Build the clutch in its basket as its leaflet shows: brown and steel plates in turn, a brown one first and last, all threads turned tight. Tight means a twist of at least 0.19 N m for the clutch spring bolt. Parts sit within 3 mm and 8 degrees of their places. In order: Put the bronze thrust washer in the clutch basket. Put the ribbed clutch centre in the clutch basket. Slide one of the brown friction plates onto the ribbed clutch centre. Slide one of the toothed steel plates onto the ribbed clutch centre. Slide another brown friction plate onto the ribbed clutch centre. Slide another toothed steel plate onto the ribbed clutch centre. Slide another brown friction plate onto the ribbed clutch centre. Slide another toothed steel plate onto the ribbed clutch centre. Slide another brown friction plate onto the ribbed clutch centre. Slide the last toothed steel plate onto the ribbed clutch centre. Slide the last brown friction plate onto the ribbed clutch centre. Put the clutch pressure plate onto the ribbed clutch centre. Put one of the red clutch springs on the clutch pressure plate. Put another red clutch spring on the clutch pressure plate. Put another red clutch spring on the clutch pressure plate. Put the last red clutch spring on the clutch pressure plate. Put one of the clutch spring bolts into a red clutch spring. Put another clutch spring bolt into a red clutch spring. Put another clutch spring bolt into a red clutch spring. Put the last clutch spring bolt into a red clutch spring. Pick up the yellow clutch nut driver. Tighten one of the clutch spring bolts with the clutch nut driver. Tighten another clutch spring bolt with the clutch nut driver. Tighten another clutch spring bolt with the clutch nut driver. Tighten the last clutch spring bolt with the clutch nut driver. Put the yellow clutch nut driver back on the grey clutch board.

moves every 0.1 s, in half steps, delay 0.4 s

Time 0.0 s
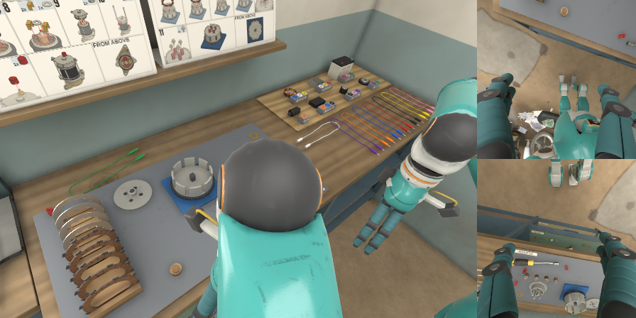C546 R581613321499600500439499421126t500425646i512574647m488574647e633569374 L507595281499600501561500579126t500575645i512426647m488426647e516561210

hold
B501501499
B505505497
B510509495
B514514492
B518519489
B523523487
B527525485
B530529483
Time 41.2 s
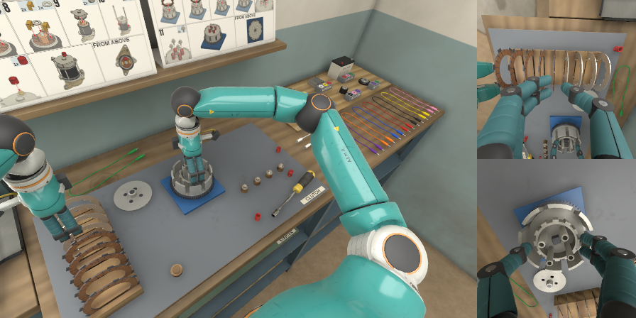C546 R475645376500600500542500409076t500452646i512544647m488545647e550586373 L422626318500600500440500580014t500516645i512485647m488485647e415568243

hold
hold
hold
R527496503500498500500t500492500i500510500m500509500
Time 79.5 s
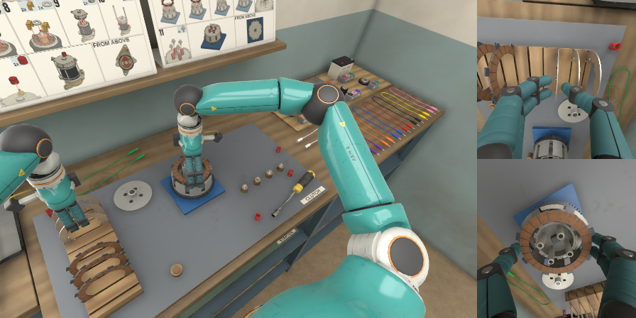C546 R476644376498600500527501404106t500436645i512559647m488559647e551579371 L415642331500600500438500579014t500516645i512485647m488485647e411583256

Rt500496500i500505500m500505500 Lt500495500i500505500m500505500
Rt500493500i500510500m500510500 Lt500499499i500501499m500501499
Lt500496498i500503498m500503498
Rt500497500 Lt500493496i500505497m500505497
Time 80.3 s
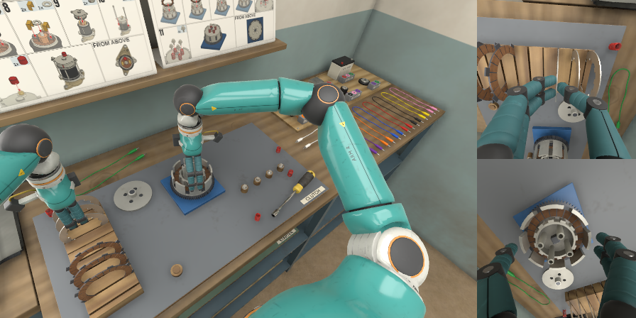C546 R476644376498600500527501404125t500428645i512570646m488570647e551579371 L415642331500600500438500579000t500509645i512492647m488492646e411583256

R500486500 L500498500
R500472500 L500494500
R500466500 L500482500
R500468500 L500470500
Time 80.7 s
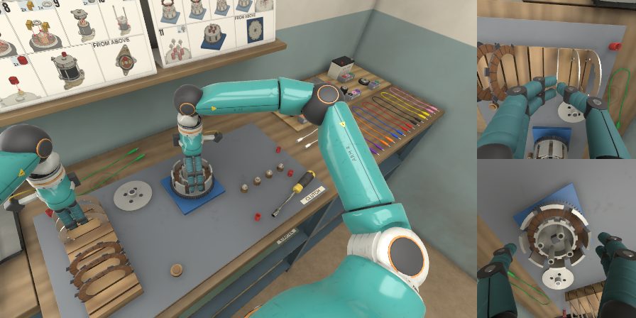C546 R476644376498600500527501404126t500427645i512571646m488571646e551579371 L415642331500600500438500579000t500508645i512493646m488493646e411583256

R500480500 L500460500
L500458500
L500464500
L500478500
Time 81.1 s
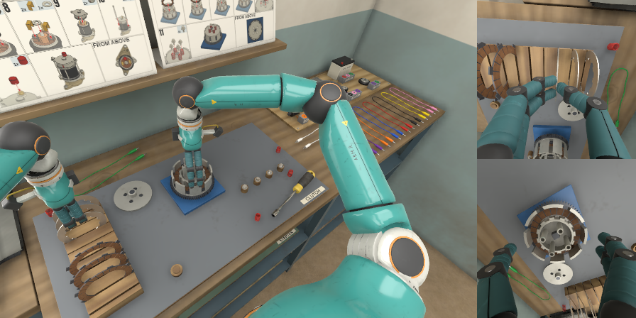C546 R476638376498600500527501404126t500427645i512571646m488571646e551577370 L415639331500600500438500579000t500508645i512493646m488493646e412583256

L502490501
hold
L500498500
hold
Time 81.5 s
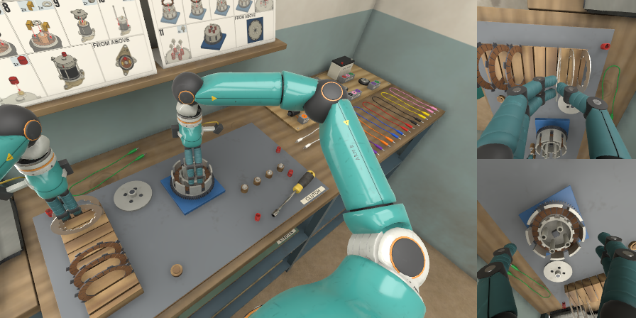C546 R476637376498600500527501404126t500427645i512571646m488571646e551576370 L415631331500600500438500579000t500508645i512493646m488493646e413580256

Rt500498500i500503500m500503500 L502496501
L511476509
L524452520501502498500
L533442524505508498500
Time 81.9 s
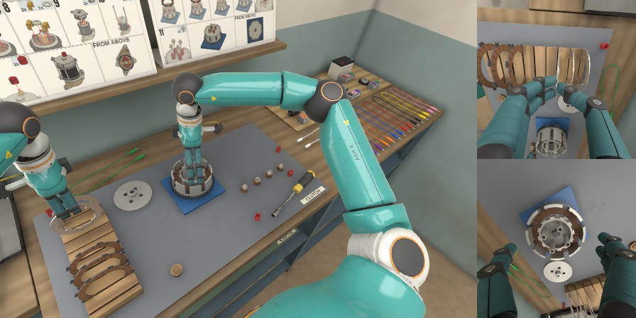C546 R476637376498600500527501404126t500427645i512571646m488571646e551576370 L415631331500600500438500579000t500508645i512493646m488493646e413580256

L535448525509516500500
L535466520516530499500
L532484517523540497500
L530494516526542496500e487502470
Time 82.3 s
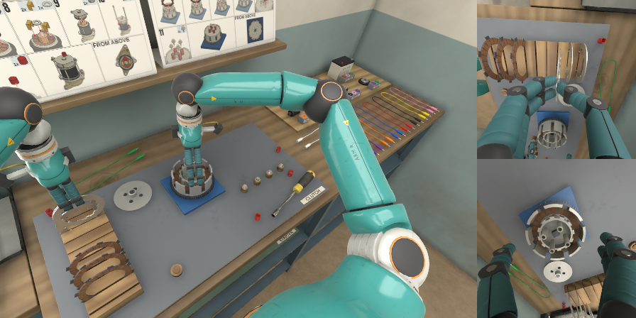C546 R476637376498600500527501404126t500425645i512575646m488574646e551576370 L419624334501600501439500580000t500508645i512493646m488493646e415578258

L530496516526544496500
L530496516526546496500
R500498500 L530496516528546495500
R495490496497496507500 L528496515528544495500
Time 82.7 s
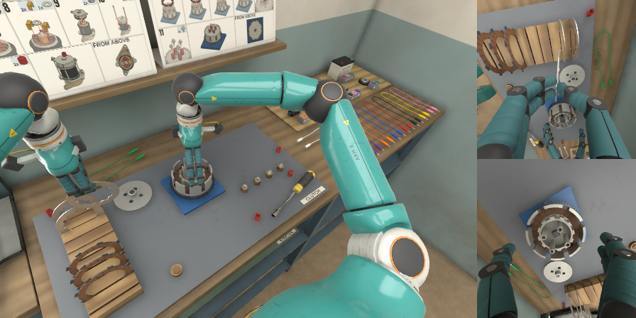C546 R476637376498600500527501404126t500425645i512575646m488574646e551576370 L426617338503599514460489591000t500508645i512493646m488493646e416576258

R492480490490490517500 L528496515526544496500
R488470483485484528500e541500512 L530496516526544496500
R484462477481480537500e552504515 L532496517526544496500
R478454475478478543500 L530496516526544496500
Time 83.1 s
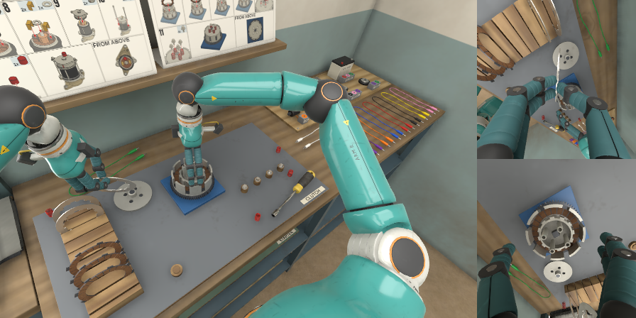C546 R475636376497600500527501404126t500425645i512575646m488574646e551576370 L433616342514594530491471595000t500508645i512493646m488493646e413578253

R478454475478476543500 L530496516526546496500
R478456475478476543500 L529498518526546496500
R478458475477478542500 L529498518527544495500
R478464477478480538500 L527498517526544496500t500493497i500505499m500507497
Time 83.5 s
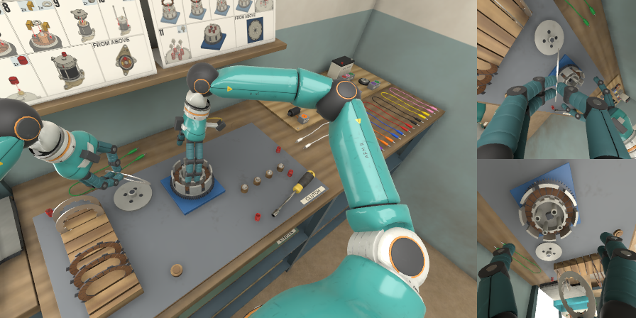C546 R472629372475596487539497408126t500425645i512575646m488574646e559576372 L440615346528587541521453586000t500508645i512493646m488493646e410583250

R476476476483482532500 L527496517526542496500
R473498477490490522500 L522498514520534496500
R473518477495496511500 L514498508512522497500
R480522482 L507500503507510499500
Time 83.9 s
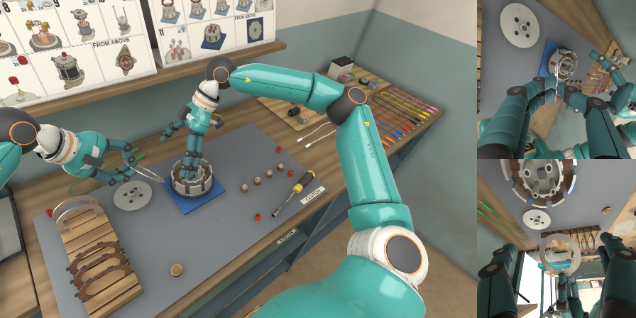C546 R467619366452580466555498417126t500425645i512575646m488574646e568582376 L447614350545577545545437563000t500508645i512493646m488493646e408589251

R488516488
R494508495
R498504499
R500502500
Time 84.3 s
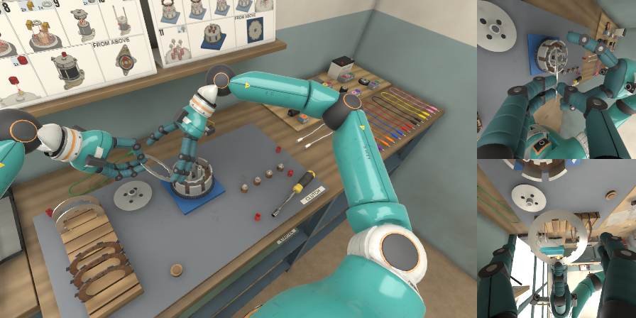C546 R461619360444571457561500421126t500425645i512575646m488574646e568588378 L452614352556571543555429544000t500508645i512493647m488494646e408594255

hold
Rt500505500i500495500m500495500
R497506497497498503500t500507500i500494500
R495510491494496504500t500506500i500494500m500495500
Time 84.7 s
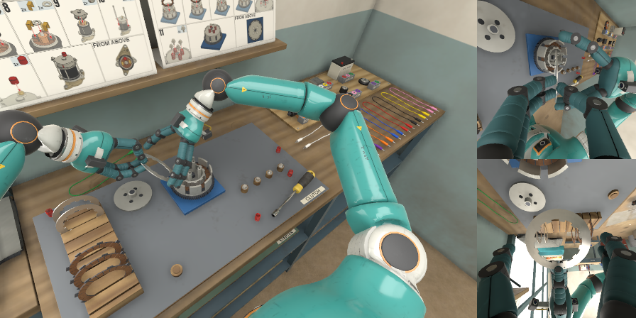C546 R460621359444571457561500421126t500425645i512575646m488574646e567588378 L452614352556570544555429543000t500508645i512493647m488494646e408595255

R495512491494498504500t500504500i500495500m500495500
R496508494495498502500t500503500i500494500m500495500
Rt500503500i500495500m500495500 L500498500
R500502500499500502500t500503500i500495500m500496500
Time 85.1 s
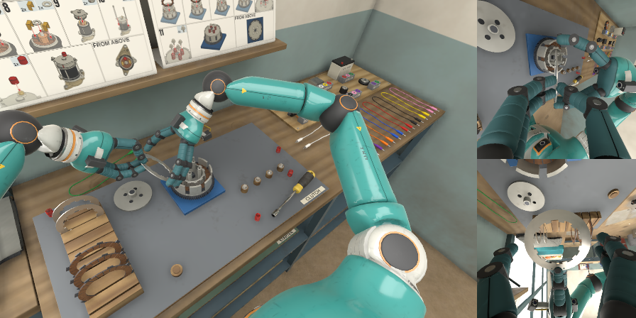C546 R459622359444570455562500421121t500431645i512569646m488569647e567589378 L452614352556570544555429543000t500508645i512493647m488494646e408595255

R500500500t500503500i500495500m500496500
Rt500503500i500495500m500496500
Rt500503500i500495500m500496500
Ri500495500m500496500
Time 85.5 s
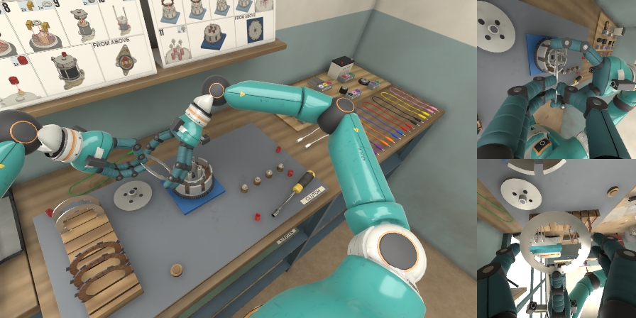C546 R459623358443567452563498422111t500435645i512562647m488563647e566591379 L452614352556570544555429543000t500508645i512493647m488494646e408595255

Rt500498500i500499500m500495500
Rt500501501i500499501m500499500
Rt500505501i500497500m500499500
Li500506497m500505498
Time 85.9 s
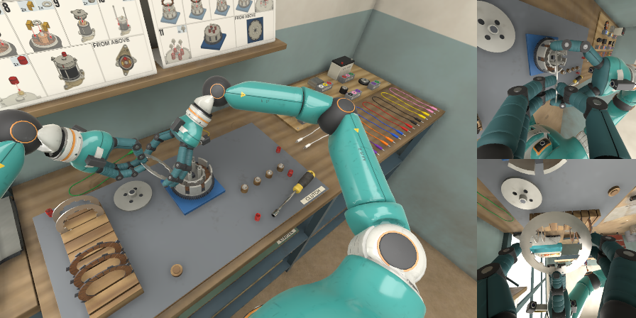C546 R459623358443567453563499422104t500438645i512558646m488559647e566592379 L452614352556570544555429543000t500508645i512493647m488494646e408595255

Ri500496500m500498500
Rt500505501i500496501m500497501
hold
hold
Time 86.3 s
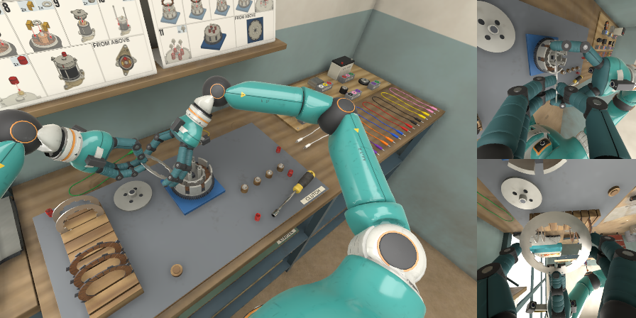C546 R459623358443567453563499422103t500438646i512557646m488558647e566592379 L452614352556570544555429543000t500508645i512493647m488494646e408595255

Lt500496499i500503499m500503499
Lt500499500i500500501m500501500
Lt500501500i500498500m500498500
Lt500503500i500497500m500497500
Lt500504499i500496499m500496499
Lt500506500i500494500m500494500
hold
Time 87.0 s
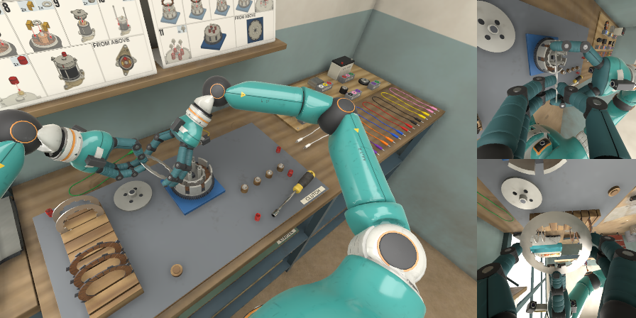C546 R459623358443567453563499422102t500438646i512557647m488558647e566592379 L452614352556570544555429543000t500509646i512492647m488493646e408595255

Lm500496501
hold
hold
L494494495m500499500
L486482487499500502500
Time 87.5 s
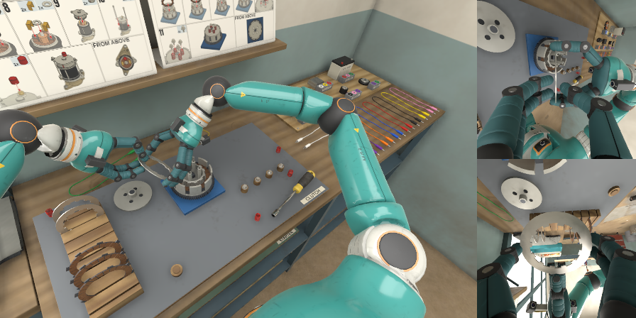C546 R459623358443567453563499422102t500438646i512557647m488558647e566592379 L452614352556570544555429543011t500515645i512486647m488487646e408595255

R501500503502500496500 L478478475495492502500e497478472
R506502507505498494500 L478484461488480501500
R515506516516494485500e486474492 L482498448479464502500
R526512529530490472500 L489514438472452505500
R535514538539486463500 L492522435467444505500
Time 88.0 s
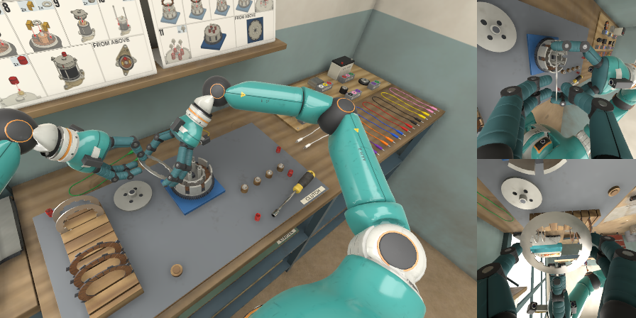C546 R459623358443567453563499422102t500438646i512557647m488558647e566592379 L450612351556571544556429543013t500516645i512485647m488485647e408594254

R539520544544484456500 L493524433465442504500
R540520547545484454500 L492524435465442504500
R540520547545484454500 L492524435465442504500
R535524538540486461500 L492522435465442504500
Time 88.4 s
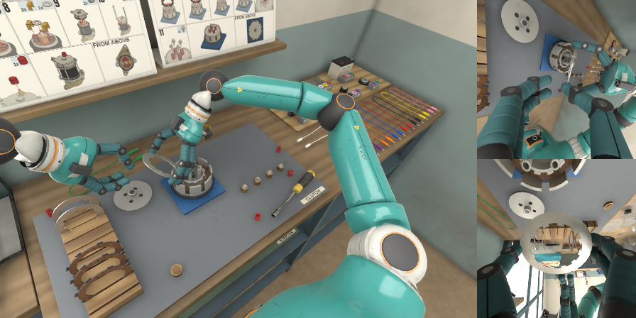C546 R462625361453578459566500425102t500438646i512557647m488558647e564587377 L446612340543578545543438565013t500516645i512485647m488485647e407588243

R525532527530490472500 L492522435465442504500e508478486
R514542517518494484500 L491524437465440504500e509478491
R506548507 L491524437465442504500
R502544501501500498500 L492526439465444504500
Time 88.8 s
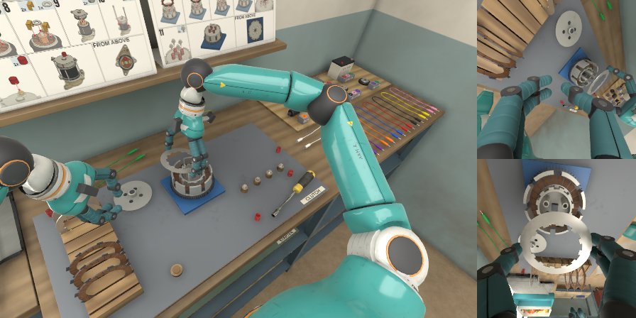C546 R472630372486598485575501433102t500438646i512557647m488558647e554579372 L444617326522590538510459591013t500516645i512485647m488485647e407583234

R501532498 L492528439465446504500
R499518497 L494532451472456503500
L495542467483470503500
L499544484491484500500
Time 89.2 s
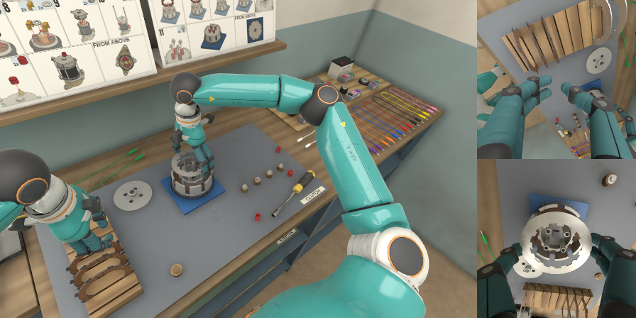C546 R476638376500600500578500437102t500438646i512557647m488558647e550579371 L442623311506598520470483594013t500516645i512485647m488485647e409579231

L500536496
L500522500
L500508500
hold
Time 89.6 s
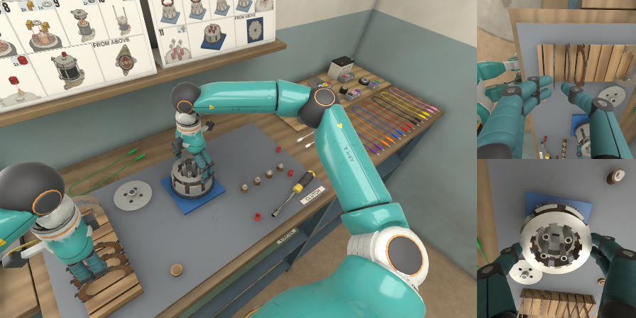C546 R476643376500600500578499437102t500438646i512557647m488558647e550581372 L440630300500600501441499581013t500516645i512485647m488485647e409579231

hold
R501504503500498504500 L500508500499500502500
R503506503499498506500 L500514500
R504504502500498504500 L500520500
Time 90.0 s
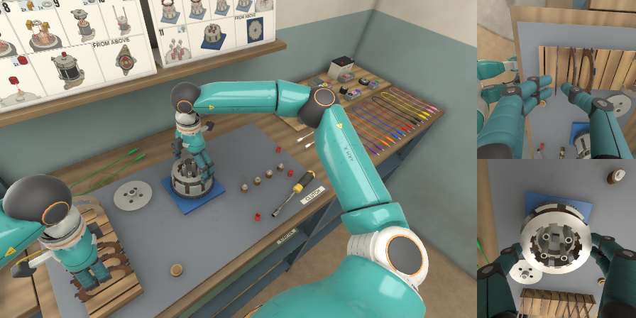C546 R476643376500600500578500437102t500438646i512557647m488558647e550581372 L440636299501600500439501579013t500516645i512485647m488485647e408581231

L501522498e501498498
R500500500 L501518498502500501500e501498498
L500510500
hold
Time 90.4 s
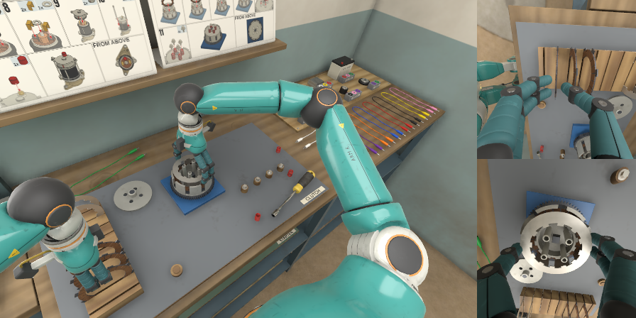C546 R476644377497600499578502438102t500438646i512557647m488558647e552582372 L440638299500600500439500579013t500516645i512485647m488485647e408581231

hold
L500500500
hold
hold
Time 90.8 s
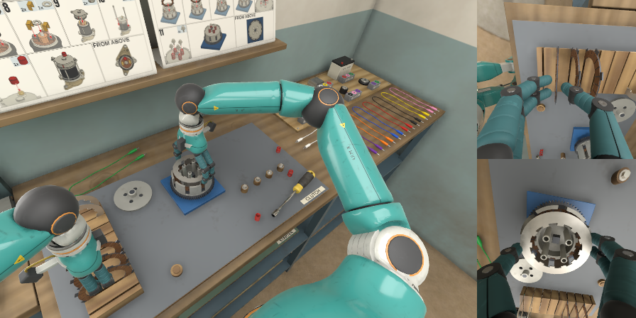C546 R476644377497600500579502438102t500438646i512557647m488558647e552582373 L440641299500600500439500579013t500516645i512485647m488485647e407581231

Rt500502500i500498500m500498500 Lt500495500i500506500m500505500
Rt500499500i500500501m500500501
Rt500498500i500502500m500502500 Lt500495500i500506500m500505500
Rt500497500i500503500m500503500 Lt500495500i500506500m500505500
Rt500497500i500504500m500504500 Lt500495500i500506500m500505500
Rt500492500i500511500m500510500 Lt500499500i500501499m500505500
Rt500493500i500511500m500510500 Lt500497498i500503498m500502499
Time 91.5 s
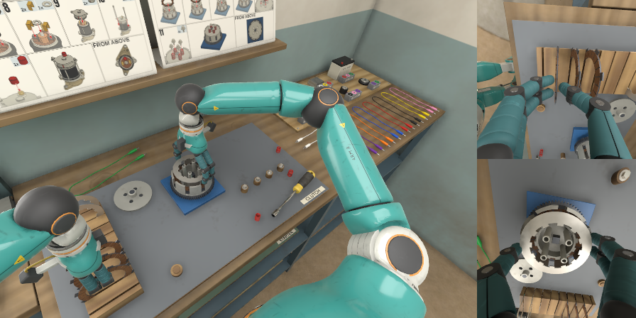C546 R476644377497600500579502438104t500437645i512558647m488559647e552582373 L440641299500600500439500579005t500512645i512490647m488489647e407582231

Lt500494497i500506497m500503498
Lt500490496i500508497m500505497
Lt500491496i500507497
Li500507497m500506497
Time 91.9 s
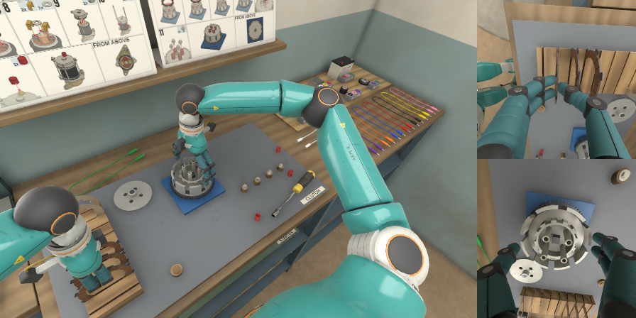C546 R476644377497600500579502438119t500431645i512566647m488567647e552582373 L440641299500600500439500579000t500510646i512492647m488492647e407581231

Li500508497
R500492500
R500480500 L500498500
R500468500 L500488500
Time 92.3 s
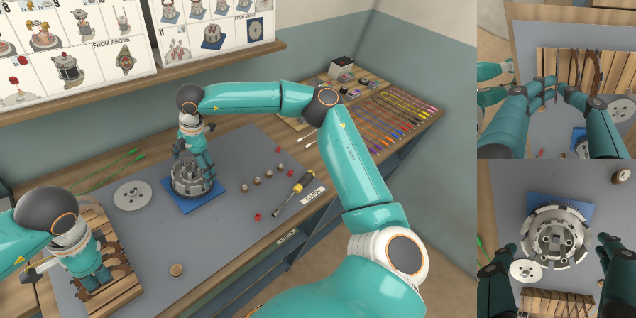C546 R476644377497600500579502438126t500428645i512571647m488571647e552582373 L440641299500600500439500579000t500508645i512493647m488492646e407582231

R500466500 L500476500
R500472500 L500464500
L500458500
L500460500
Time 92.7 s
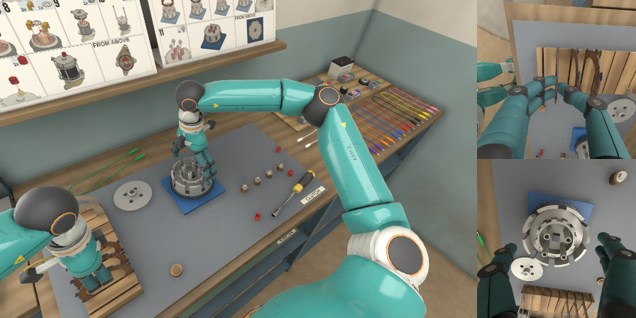C546 R476641377497600500579502438126t500428645i512571647m488571647e552581372 L440641299500600500439500579000t500508645i512493647m488493646e407582231

L500472500
L500484500
R500500500
L500498500
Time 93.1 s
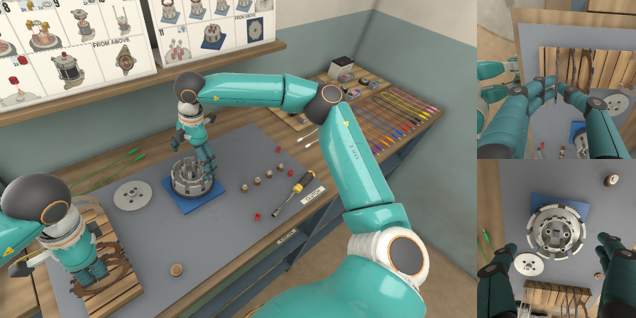C546 R476636377497600500579502438126t500428645i512571647m488571647e552579372 L440633299500600500439499579000t500508645i512493647m488493646e408580231

hold
hold
Rt500497500i500503500m500503500 L511476509
L524448520
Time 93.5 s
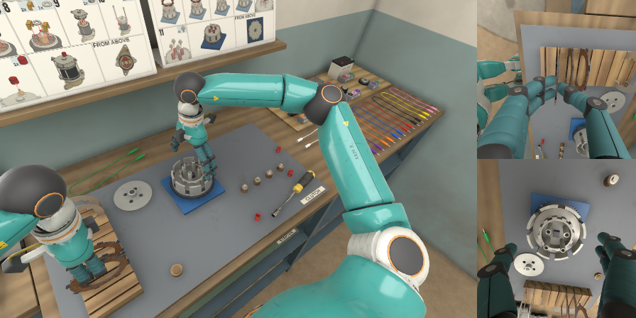C546 R476637377497600500579502438126t500428645i512571647m488571647e552579372 L440630299500600500439500579000t500508645i512493647m488492646e409578231

L534428526e521464540
Re500494496 L538422533500502500500e526458545
L534434535504510500500
L525452538512518499500
L512478541519530498500
